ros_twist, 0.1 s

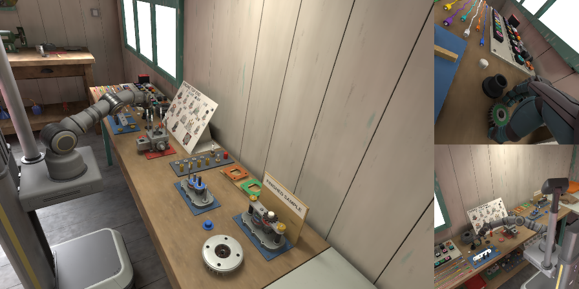R 553 427 17, 0 0 -100, 62 79 0, 49, tips 13 8 105, 20 70 106, 5 70 105. Base. Camera 106 -1024 726, 49 71 -51, 85 -52 8

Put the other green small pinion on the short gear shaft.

twist: {linear: {x: -0.003, y: -0.005, z: -0.002}, angular: {x: 0.00, y: 0.00, z: 0.00}}
gripper: {position: 0.047}
thumb: {thumb_x: -0.002, thumb_y: 0.023, thumb_z: 0.000}
index: {index_x: 0.000, index_y: -0.024, index_z: 0.000}
middle: {middle_x: 0.000, middle_y: -0.035, middle_z: 0.000}
cmd_vel: {linear: {x: 0.000, y: 0.000}, angular: {z: 0.00}}
